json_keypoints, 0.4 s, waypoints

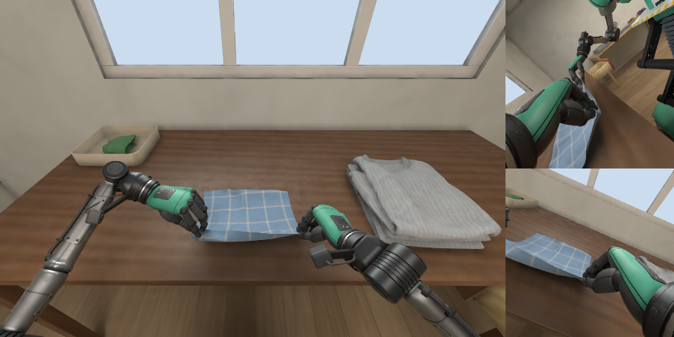R 439 -121 892, 32 34 -89, 94 0 34, 0, tips 15 38 126, 20 52 126, 4 51 126, -12 47 121, -28 49 109. L 441 132 893, -13 -48 -87, 22 84 -49, 0, tips 12 -40 124, 22 -47 125, 4 -50 127, -13 -47 121, -28 -48 109. Base. Head 0 32. Camera 142 0 1322, 78 0 -62, 0 -100 0
{"right": {"points": [401.1, -161.4, 998.7, 430.0, -121.1, 889.0, 448.8, -121.2, 895.8], "thumb": [14.7, 38.3, 125.5], "index": [20.4, 51.6, 126.0], "middle": [4.2, 50.9, 125.9], "ring": [-12.1, 47.3, 121.5], "little": [-27.6, 48.9, 109.0]}, "left": {"points": [456.4, 188.9, 996.9, 442.9, 140.1, 887.6, 438.4, 123.3, 897.5], "thumb": [12.3, -40.3, 124.1], "index": [22.2, -47.3, 124.7], "middle": [4.4, -49.9, 126.7], "ring": [-12.5, -46.6, 121.2], "little": [-27.6, -48.5, 109.0]}, "base": [0.0, 0.0, 0.000], "head": [-0.002, 0.560]}

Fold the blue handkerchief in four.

{"right": {"points": [397.6, -161.4, 1000.2, 426.9, -121.2, 890.5, 446.0, -121.3, 897.5], "thumb": [16.6, 57.6, 118.9], "index": [19.7, 40.6, 121.8], "middle": [4.6, 46.4, 123.6], "ring": [-12.1, 47.4, 121.4], "little": [-27.7, 49.2, 108.7]}, "left": {"points": [453.0, 188.9, 998.6, 440.0, 140.1, 889.3, 435.5, 123.3, 899.2], "thumb": [16.6, -55.6, 118.5], "index": [20.3, -39.1, 121.2], "middle": [4.8, -42.6, 122.9], "ring": [-12.5, -46.5, 121.1], "little": [-27.5, -48.4, 109.0]}, "base": [-29.5, 0.0, 0.000]}
